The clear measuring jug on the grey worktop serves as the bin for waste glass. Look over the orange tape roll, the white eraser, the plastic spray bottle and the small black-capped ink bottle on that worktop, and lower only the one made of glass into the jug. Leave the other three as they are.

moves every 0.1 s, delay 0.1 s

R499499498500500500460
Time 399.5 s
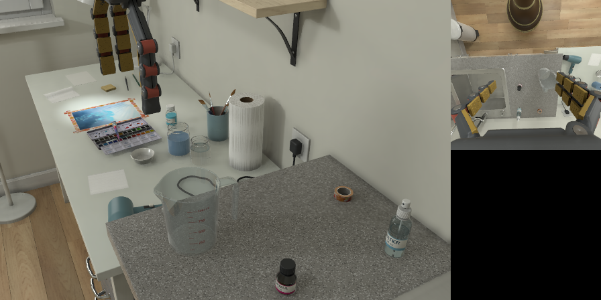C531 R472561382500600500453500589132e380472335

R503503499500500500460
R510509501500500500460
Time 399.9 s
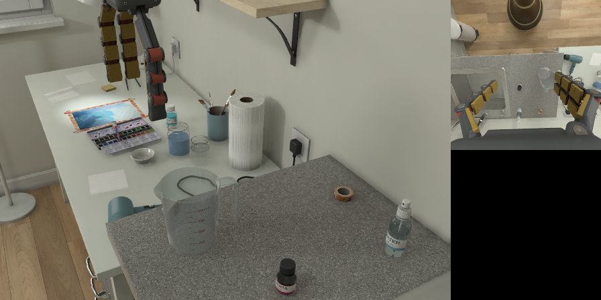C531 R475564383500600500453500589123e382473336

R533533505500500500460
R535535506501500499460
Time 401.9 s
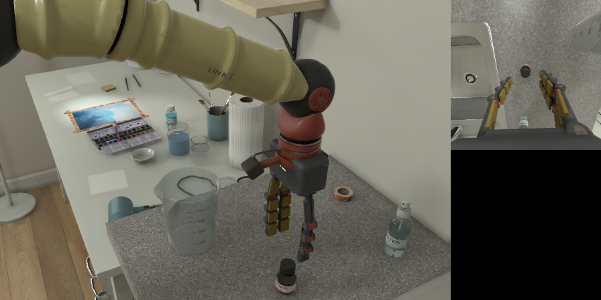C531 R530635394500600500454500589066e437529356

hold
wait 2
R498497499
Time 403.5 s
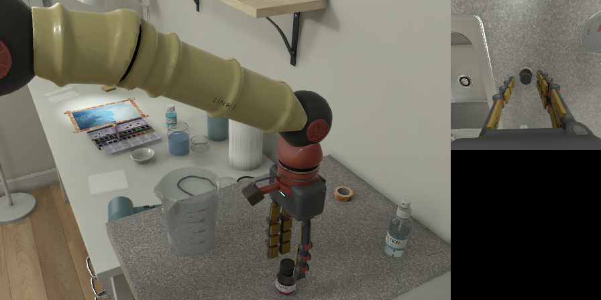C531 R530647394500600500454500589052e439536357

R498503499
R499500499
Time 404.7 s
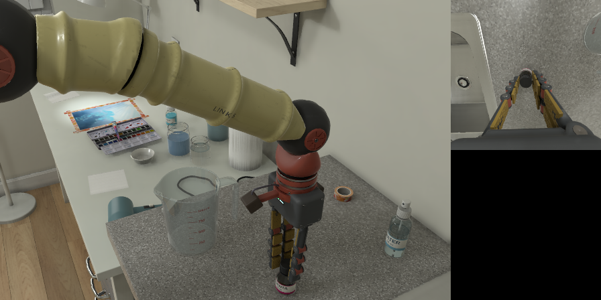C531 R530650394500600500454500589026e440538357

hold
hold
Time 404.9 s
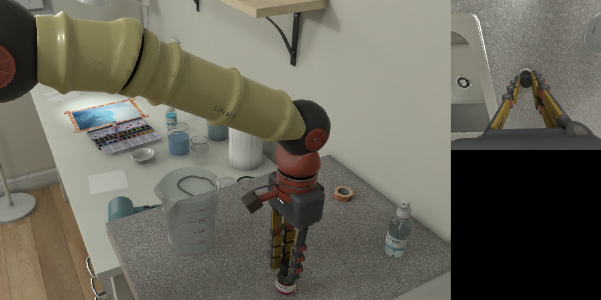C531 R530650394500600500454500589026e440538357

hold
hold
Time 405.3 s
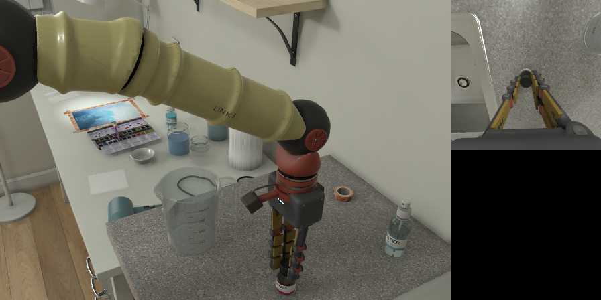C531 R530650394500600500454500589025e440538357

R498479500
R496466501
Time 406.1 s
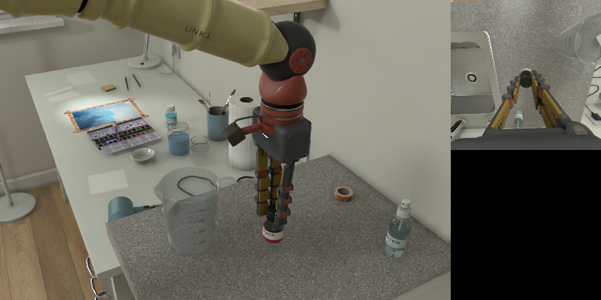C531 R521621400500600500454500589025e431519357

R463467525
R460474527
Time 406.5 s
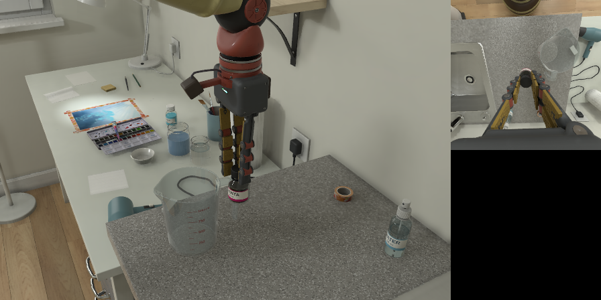C531 R505608411501600500454500589025e419506360

R458491528
R463496524
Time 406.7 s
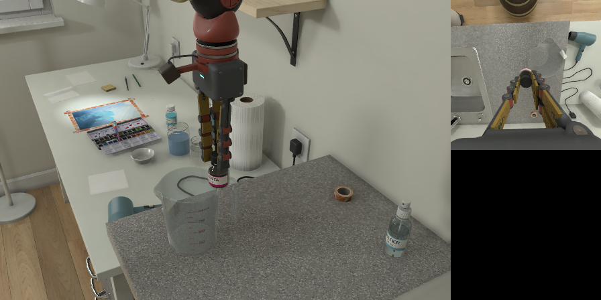C531 R496606418501600500454501589025e414502362

R470498520
R478501514
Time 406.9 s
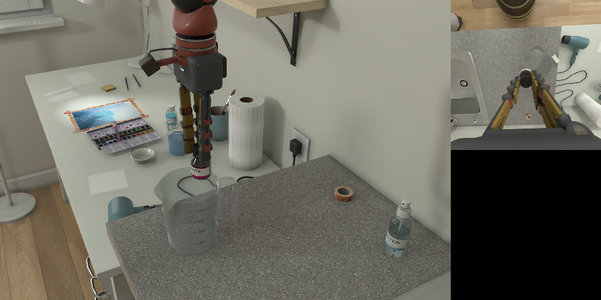C531 R489606423500600499454501589025e409500364

R485502509
R492502503
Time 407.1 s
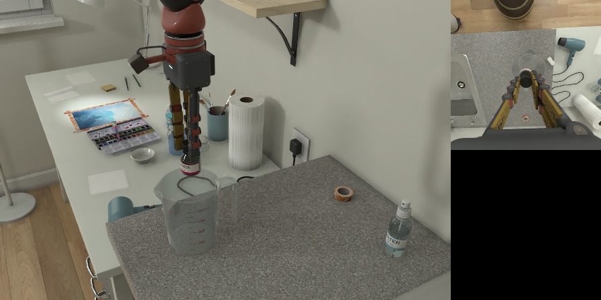C531 R485606426500600500454500589025e407499366

R497499500
hold
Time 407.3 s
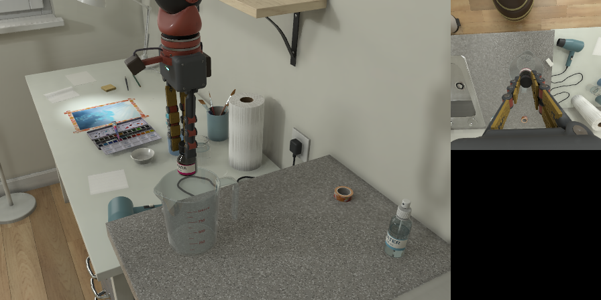C531 R483607427500600500454500589025e406499366

hold
hold
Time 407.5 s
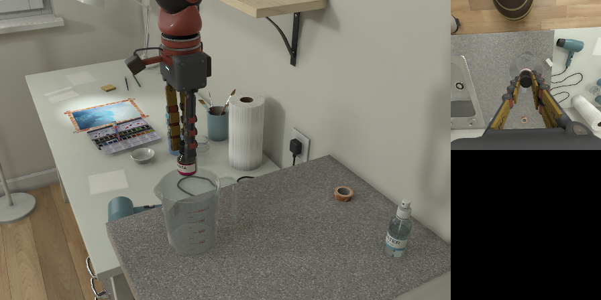C531 R484607427500600500454500589025e406499366

hold
hold
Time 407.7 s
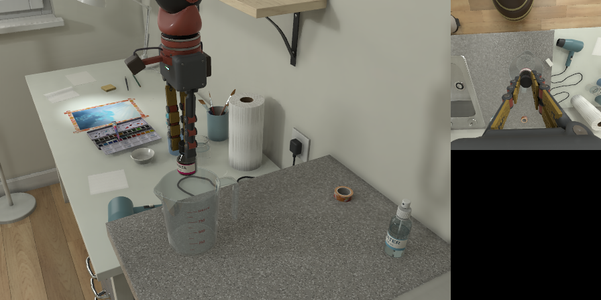C531 R483607427500600500454500589025e406499366

hold
hold
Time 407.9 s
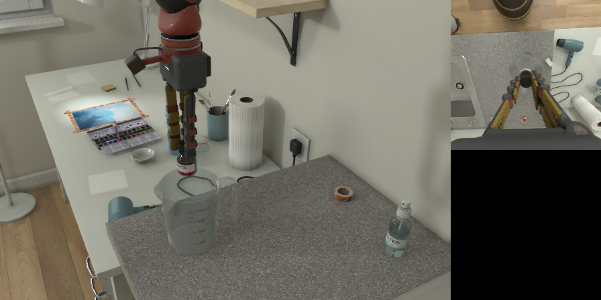C531 R483607427500600500454500589025e406499366

R501508497
R502520497
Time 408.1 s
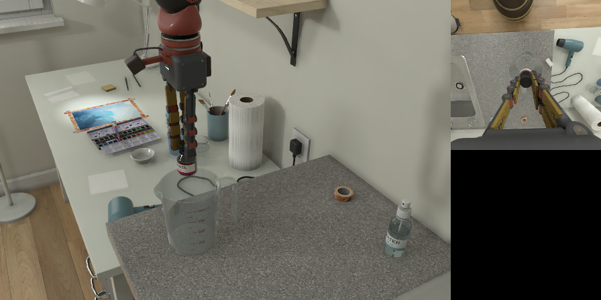C531 R484607427500600500454500589025e406499366

R501532498
R501538499
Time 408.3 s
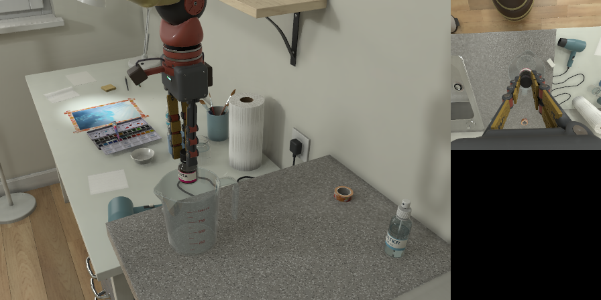C531 R484613427500600500454500589025e407501367

R500542498
R499541498
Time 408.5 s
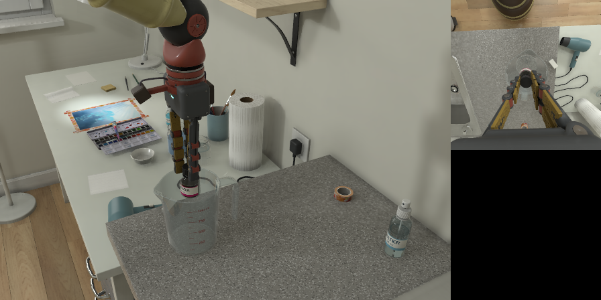C531 R484622427499600499454500589025e410504369

R499537498
R498534498
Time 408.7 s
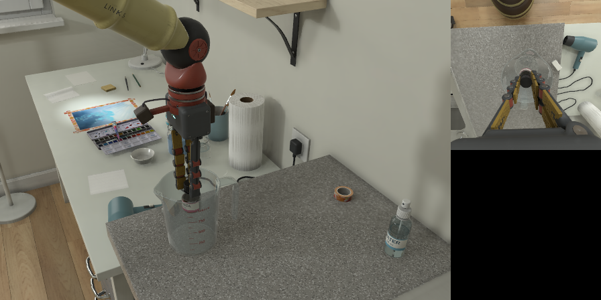C531 R485632427499600500454500589025e412508370

R499529498
R499525498
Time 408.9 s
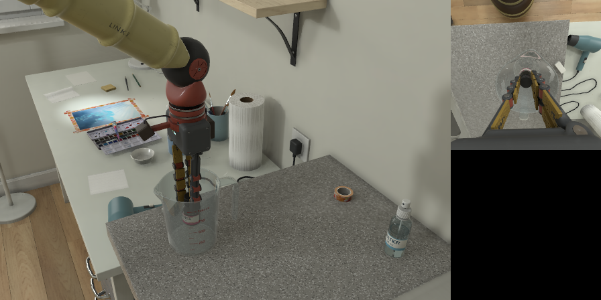C531 R484639427499600500454500589025e414512372

R499520498
R499515498
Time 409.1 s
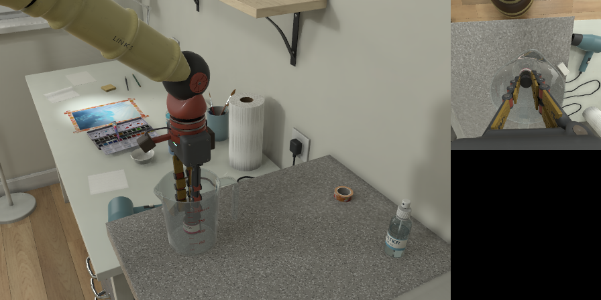C531 R484645427500600500454500589025e415515373

R499509499
R499505499
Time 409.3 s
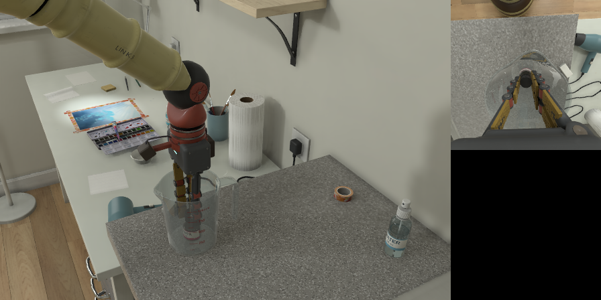C531 R484648427500600500454500589025e416517373

hold
R500499498
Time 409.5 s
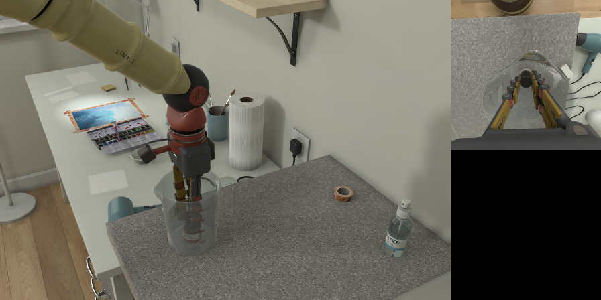C531 R484649427500600500454500589025e416518374

hold
hold
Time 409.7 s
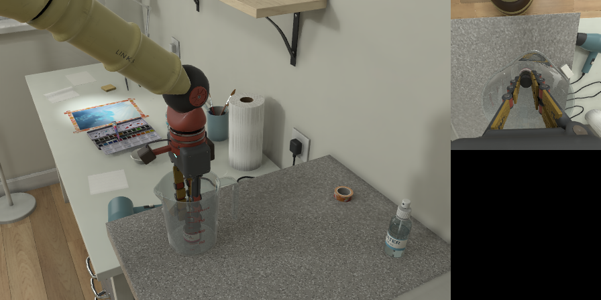C531 R484649427500600500454500589025e416518374

R499499499500500500517
hold
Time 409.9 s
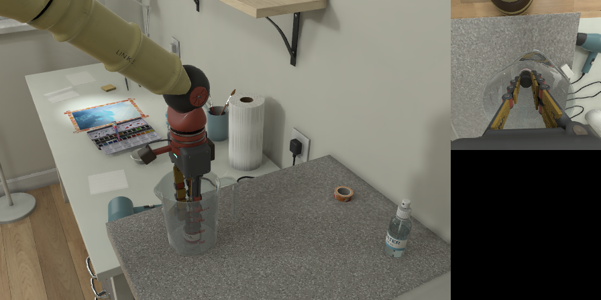C531 R484649427500600500454500589025e416519374

hold
hold
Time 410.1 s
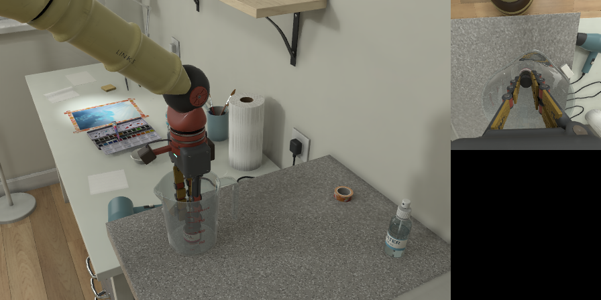C531 R484649427500600500454500589026e416519374

hold
hold
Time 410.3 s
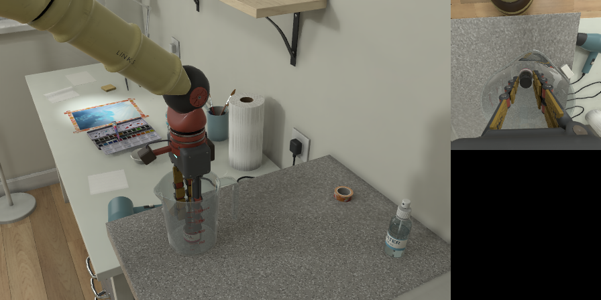C531 R484650427500600500454500589038e416519374

R500496498
R500488498
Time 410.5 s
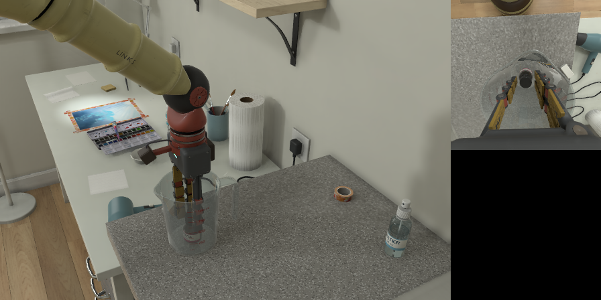C531 R484650427500600500454500589042e416519374

R499477498
R499465499
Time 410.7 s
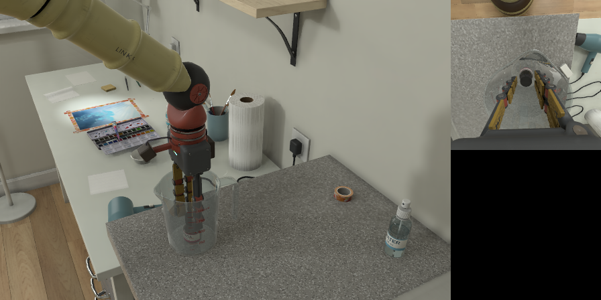C531 R485647427500600500454500589042e416518374

R499455499
R499448498500500500500
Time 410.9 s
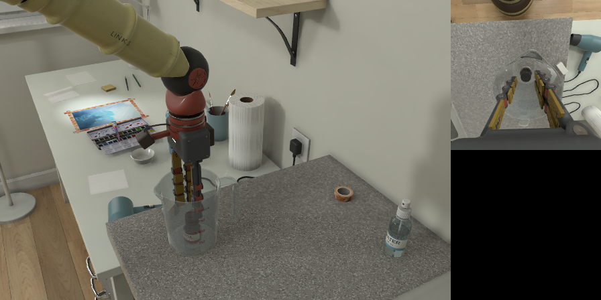C531 R484639427500600500454500589042e414514372

R500444498
R500444499
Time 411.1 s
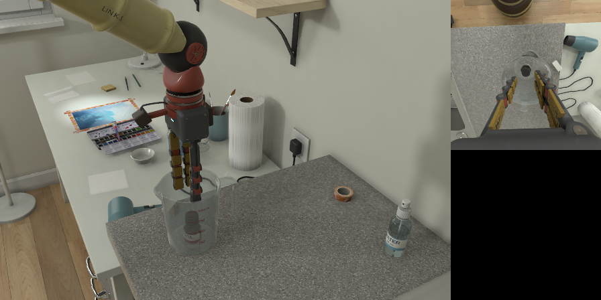C531 R484628427500600500453500589042e411508370

R500448499
R500458499
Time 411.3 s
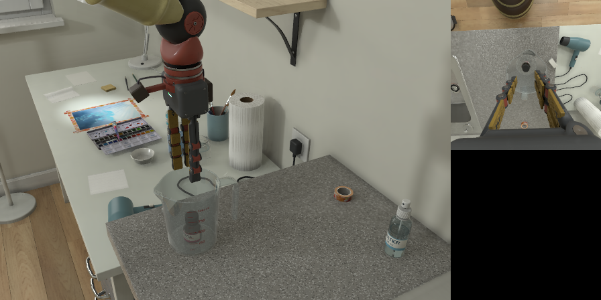C531 R484616427500600500453500589042e409503368

R500469499
R500484498
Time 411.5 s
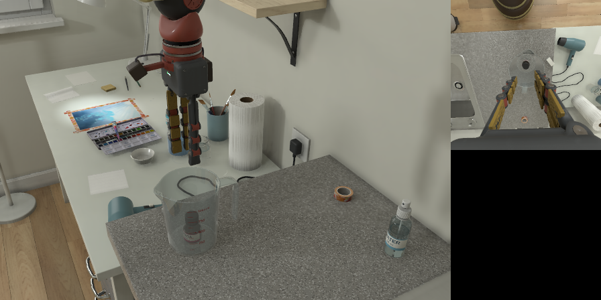C531 R484608427500600500453500589042e407499366

hold
R499499498
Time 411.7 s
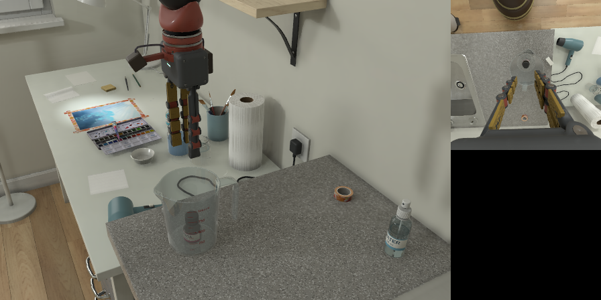C531 R484605427500600500454500589042e406498366

hold
hold
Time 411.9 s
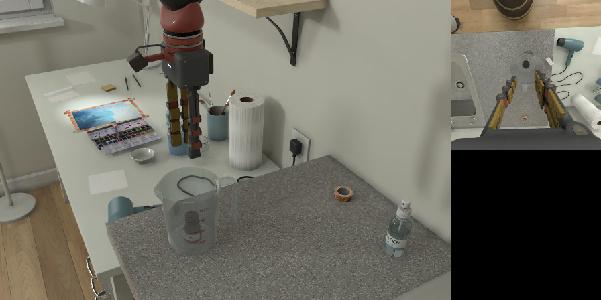C531 R485606427500600500454500589042e406499366

hold
hold
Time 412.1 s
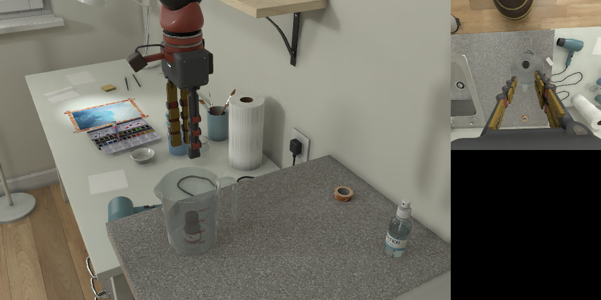C531 R484606427500600500454500589042e406498366

hold
hold
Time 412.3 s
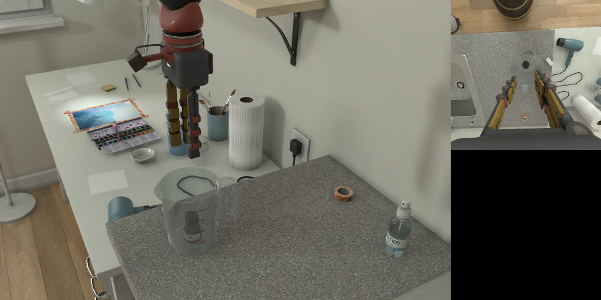C531 R484606427500600500454500589042e406498366

hold
hold
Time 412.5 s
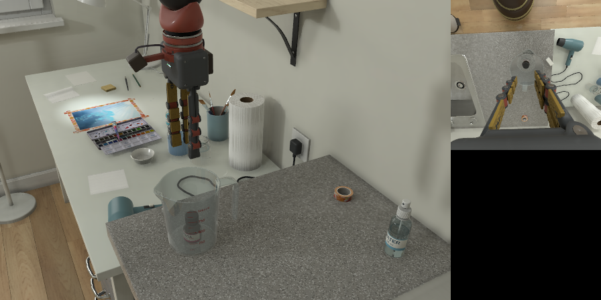C531 R484606427500600500454500589042e406498366

done
